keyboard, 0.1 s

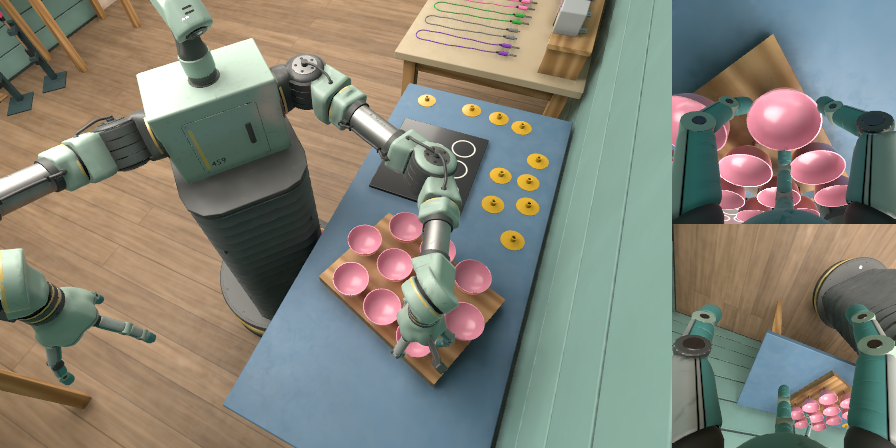R -463 663 206, 0 100 0, 53 0 85, 142, tips 0 -82 147, 71 41 147, -71 41 147. L 108 855 250, 0 100 0, -73 0 -69, 79, tips 0 48 146, 41 -24 146, -41 -23 146. Base. Camera 952, -6 84 54, 100 8 0

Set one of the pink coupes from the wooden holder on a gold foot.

L> r10 x15
